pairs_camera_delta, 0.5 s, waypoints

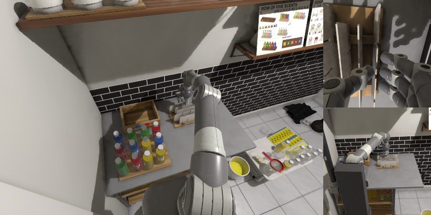R 180 -53 1242, -3 56 83, -32 -79 52, 9, tips 0 -17 176, 30 15 178, 0 15 178, -30 15 178. Base. Camera 1029, 0 -65 -76

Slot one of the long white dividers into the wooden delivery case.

position x=+0 y=+11 z=+12 rotation rx=+0.2 ry=+0.0 rz=+0.0 grip=-1 thumb thumb_x=+0 thumb_y=+2 thumb_z=+0 index index_x=+0 index_y=-1 index_z=+0 middle middle_x=+0 middle_y=-1 middle_z=+0 ring ring_x=+0 ring_y=-1 ring_z=+0 | base forward=+0 left=+0 turn_left=+0.0
